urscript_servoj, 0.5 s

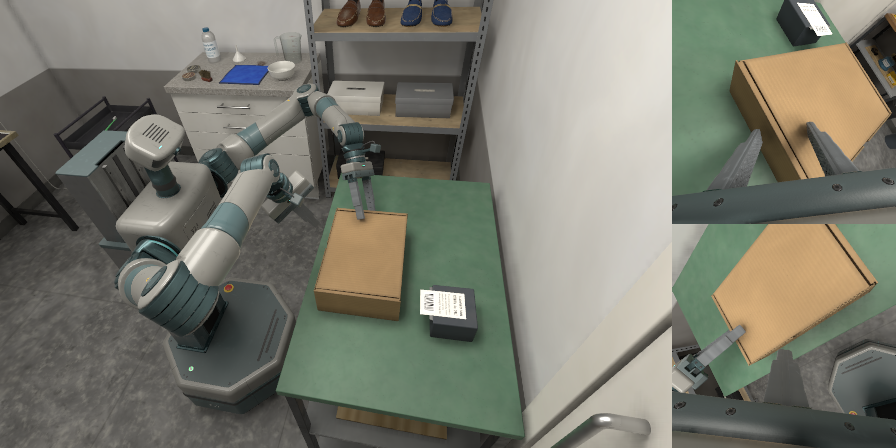R joints 130 29 -92 121 -70 69 -42, 476 1 198, 30 32 -90, -62 -65 -44, 0. L joints 110 56 -98 114 -69 51 -142, 605 154 96, 27 -61 -74, -36 -78 51, 71. Torso joints 462. Base. Camera 726 -698 929, -18 68 -71, 98 19 -7
servoj([2.2682, 0.5068, -1.6102, 2.1101, -1.2292, 1.2032, -0.7365]) # right
rq_move(255) # right
servoj([1.9137, 0.9797, -1.7117, 1.9835, -1.2092, 0.8975, -2.4723]) # left
rq_move(114) # left
set_torso([0.462])
set_base([0.000, 0.000, 0.0000])

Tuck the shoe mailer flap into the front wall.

servoj([2.2695, 0.5066, -1.6099, 2.1077, -1.2254, 1.2070, -0.7390]) # right
servoj([1.9351, 0.9897, -1.6952, 1.9768, -1.1864, 0.9326, -2.4768]) # left
rq_move(115) # left
set_base([0.000, 0.000, 0.0001])
